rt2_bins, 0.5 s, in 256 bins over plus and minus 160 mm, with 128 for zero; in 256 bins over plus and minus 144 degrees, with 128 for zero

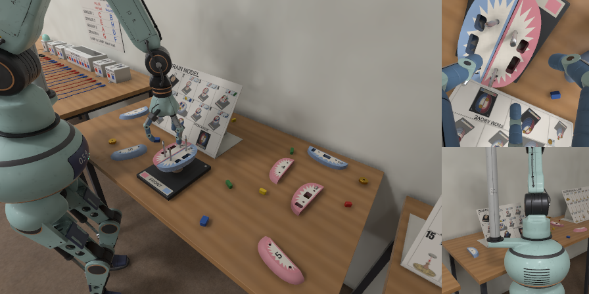R 382 13 141, 3 -2 -100, -66 75 -3, 91, tips 0 -53 147, 46 27 146, -46 27 146. Base. Camera 446 -705 598, 14 80 -58, 99 -14 4

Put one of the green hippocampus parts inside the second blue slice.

0 128 128 158 128 128 128 94 128 128 128 127 128 128 128 128 128 128 128 128
